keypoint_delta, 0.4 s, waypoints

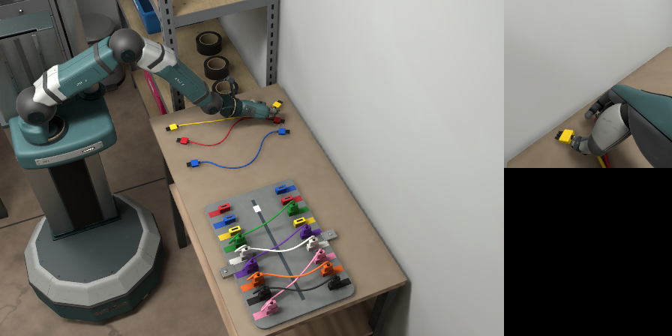R 60 1393 1462, 48 54 69, 82 0 -57, 25, tips 15 19 124, 15 74 125, 6 44 74. Base. Camera 1434, 0 76 65, 100 0 0

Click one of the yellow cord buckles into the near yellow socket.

R504505507495499502503499498t500500500i500500500m500500500 B500500500
